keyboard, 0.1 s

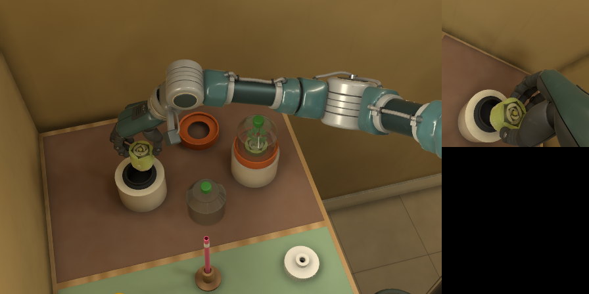R -166 990 659, 1 100 0, -100 1 1, 46, tips 15 16 124, 21 77 125, 4 77 125, -12 70 122, -27 72 109. Base. Camera 2013, 0 83 56, 100 0 0

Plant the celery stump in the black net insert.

> a2 s1 x15
